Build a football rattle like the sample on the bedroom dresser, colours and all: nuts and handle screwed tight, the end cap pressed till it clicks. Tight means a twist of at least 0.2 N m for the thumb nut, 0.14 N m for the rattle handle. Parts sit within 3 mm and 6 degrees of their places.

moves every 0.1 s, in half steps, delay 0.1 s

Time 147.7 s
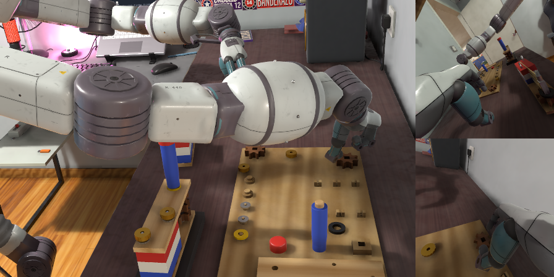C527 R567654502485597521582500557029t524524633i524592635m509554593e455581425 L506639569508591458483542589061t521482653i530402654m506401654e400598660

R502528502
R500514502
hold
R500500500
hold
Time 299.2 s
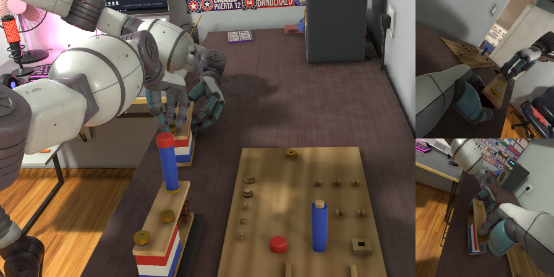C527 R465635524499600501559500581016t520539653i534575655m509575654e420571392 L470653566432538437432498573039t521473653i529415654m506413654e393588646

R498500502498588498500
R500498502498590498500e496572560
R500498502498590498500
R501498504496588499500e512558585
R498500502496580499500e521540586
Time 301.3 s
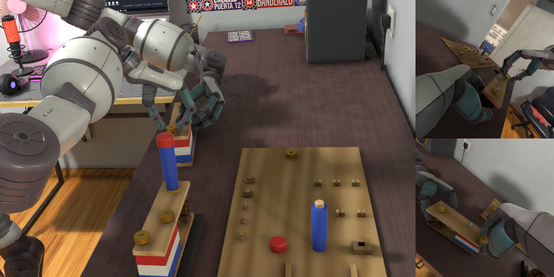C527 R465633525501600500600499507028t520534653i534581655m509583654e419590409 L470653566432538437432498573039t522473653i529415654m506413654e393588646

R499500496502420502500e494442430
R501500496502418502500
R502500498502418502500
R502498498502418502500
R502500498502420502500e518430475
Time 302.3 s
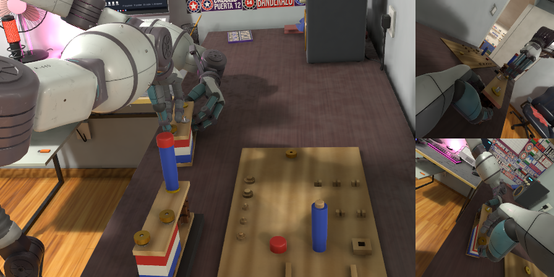C527 R465633525501600500517500598034t521531653i534584655m509585654e425561393 L470653566432538437432498573039t522473653i529415654m506413654e393588646

R502502500500424502500
R500500502500422502500
R500500502498420502500e537506565
R500498502498418500500
R500498502498416500500
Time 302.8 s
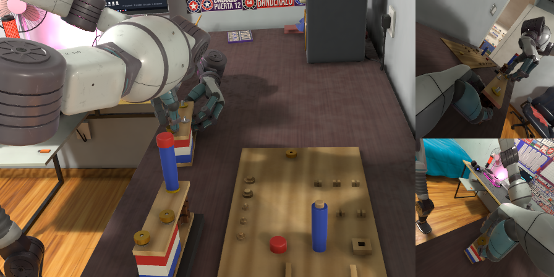C527 R465633525501600501454499589034t521531653i534584655m509585654e433561404 L470653566432538437432498573039t522473653i529415654m506413654e393588646

R498502500498416502500e542494582
R498500500496418503500
R500500500496418501500 Li501506499m499504499
R500498502498416500500e537478585
R500500502498416500500e536464583
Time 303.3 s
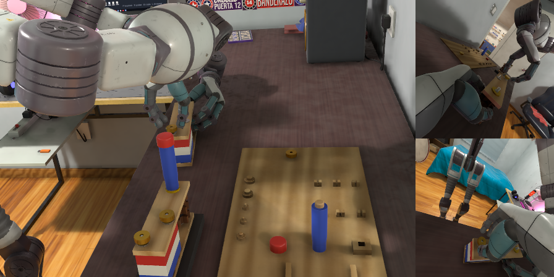C527 R465632525500600502407500537034t521531653i534584655m509585654e441560422 L470653566432538437432498573039t522473653i530415654m506413654e393588646

R500500500496418499500
R498500500496418499500e524472571
R498506500498424500500
R500514500498440500500
R500518500496460501500
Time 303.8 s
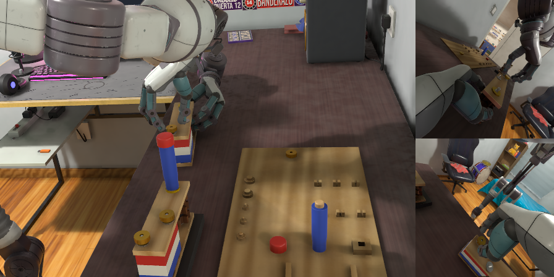C527 R465633525500600502405501469034t521531653i534584655m509585654e448553439 L470653566432538437432498573039t522473653i530415654m506412655e393588646

R500512498496480499500
hold
hold
R498500500500500500500
hold
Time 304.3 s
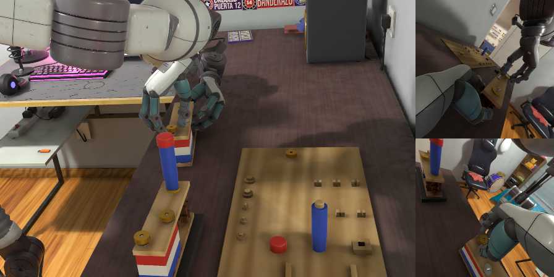C527 R465635525500600500412500453034t521531653i534584655m509585654e448553443 L470653566432538437432498573039t522473653i530415654m506412655e393588646

hold
hold
R502500500t501503500i500496500m500497500
Rt501505500i500494500m500495500
R502500500500502500500
Rt500504500i500494500m500495500
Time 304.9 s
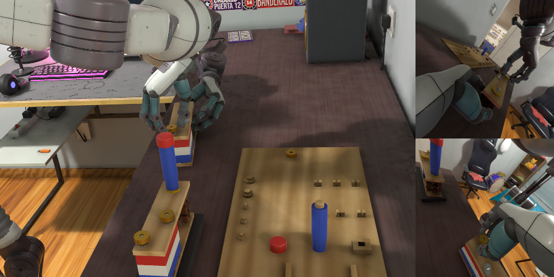C527 R465635525500600500412500453029t521533653i534581655m509582654e448553444 L470653566432538437432498573039t522473653i530415654m506412655e393588646

Rt500503500i500494500m500495500
Rt500503500i500494499m500495500
R500500500500502500500t500503500i500500499m500495500
R500500500500504500500t500499500m500495500
R500500500500510500500m500495500
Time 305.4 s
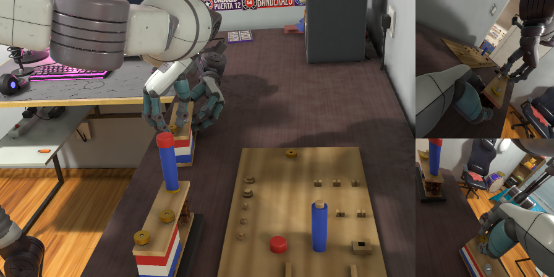C527 R465635525500600500411500454018t522537653i534576655m509575654e448553443 L470653566432538437432498573039t522473653i530415654m506412655e393588646

R500500500500520500500t500503499i499496499m500499499e498500490
R500502500500544500500t500507498i499495499m500498498
R502502500500570500500t501508498i499495499e486514452
R500502500500586500500t501508498i499495499m500496498
R500500498502588500500t502509498i499494499
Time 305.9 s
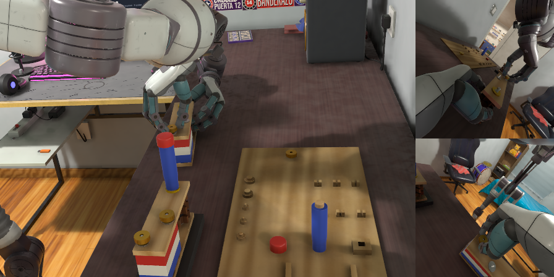C527 R465635525501600500402500481017t521538653i534576654m509574654e447555438 L470653566432538437432498573039t522473653i530415654m506412655e393588646

R500502498502588502500t502510498m500495498e472520418
R500500498502588502500t502511498i499494498
R500500500502590502500e465510413
R498502498502590500500
R498502498502588500500
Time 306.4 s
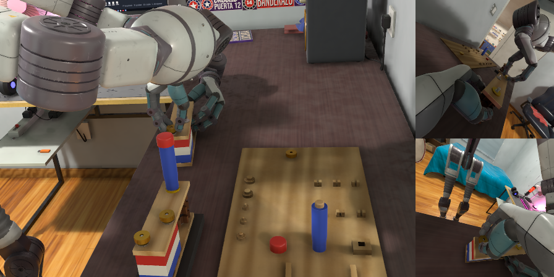C527 R465635525500600499416501554016t521538653i534575654m509573654e441559419 L470653566432538437432498573039t522473653i530415654m506412655e393588646

R498502498502588500500e460498418
R498500498504586499500
R498500498504584499500
R496502499502580500500
R496500501502576500500e470502454
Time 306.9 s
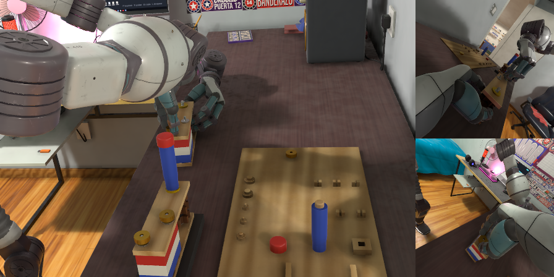C527 R465635525500600499475501597016t521538653i534575654m509573654e432558401 L470653566432538437432498573039t522473653i530415654m506412655e393588646

R494500503502574500500e457546463
R496502501502574500500e448574470
R496502501502576498500
R498500502499578496500t503511497m499497499
R498502502500582498500
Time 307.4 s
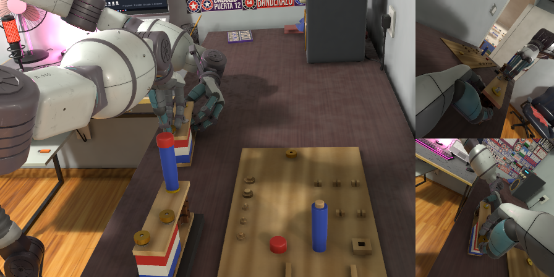C527 R465635524498600499533501594016t521538653i534575654m509573654e423567393 L470653566432538437432498573039t522473653i530415654m506412655e393588646

R498502502500586498500
R498502502500588498500
R499500504497588496500e493570556
R499500504498588498500
R499502504498588498500e510560583
